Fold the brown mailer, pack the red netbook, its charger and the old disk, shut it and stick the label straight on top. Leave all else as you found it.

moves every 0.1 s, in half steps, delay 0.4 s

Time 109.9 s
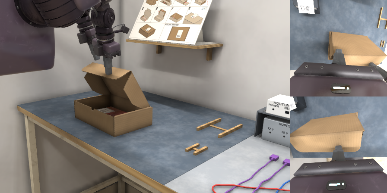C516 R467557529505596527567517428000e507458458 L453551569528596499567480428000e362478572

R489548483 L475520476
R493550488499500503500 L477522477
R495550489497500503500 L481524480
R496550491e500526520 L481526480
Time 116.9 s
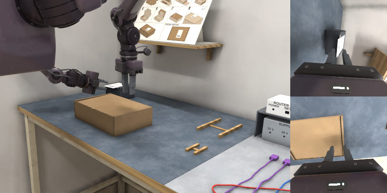C516 R486575526500600500567499426030e508468465 L453592628563531572520405523024e352521568

hold
hold
L499498498501500502490
hold
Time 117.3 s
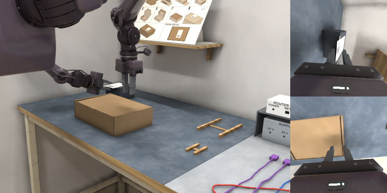C516 R486575526500600500567499426030e508468465 L456592631563531571520405523022e354521568

L498498496500500500500
hold
hold
hold
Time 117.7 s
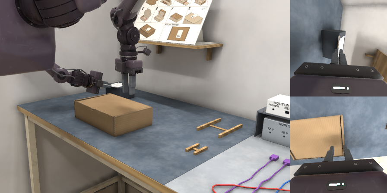C516 R486575526500600500567500426030e508468465 L456592631563531572521405523000e354521568

L500484496
L501466497
L500446496
L498440494
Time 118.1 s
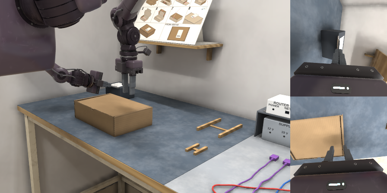C516 R486575526500600500567499426030e508468465 L456592631563531572520405523000e354521568

L499440487
L500446474
L502462443500502500500e483480501
L505478413500504500500
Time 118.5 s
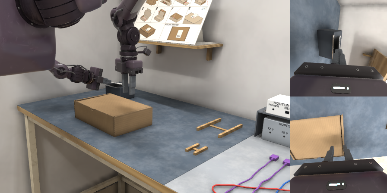C516 R486575526500600500567499426030e508468465 L456584631563531571521405523000e349517569

L505486398500504500500
L503492394500504500500
L506492396
L506492396502504499500
